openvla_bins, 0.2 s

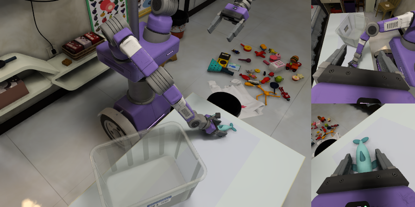R 360 136 1295, 79 26 56, 22 73 -64, 71. L 264 -288 965, -61 79 6, -60 -51 62, 94. Camera 1069, 2 -67 -74

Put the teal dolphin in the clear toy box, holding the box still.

128 128 128 128 128 128 84 128 128 128 128 128 128 255
